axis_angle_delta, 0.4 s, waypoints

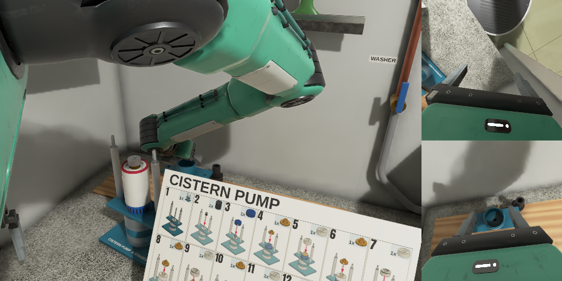R 659 -455 886, 54 -51 -67, -69 -72 0, 76. L 347 3 942, 0 0 -100, 0 100 0, 110. Base. Camera -203 -198 1402, 83 -32 -46, -36 -93 0

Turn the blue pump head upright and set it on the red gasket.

right position: -0.1 0.0 -3.4
left position: 0.0 0.0 0.0; rotation: -0.83 -0.55 -0.04 0.1
base: 0.0 0.0 0.0
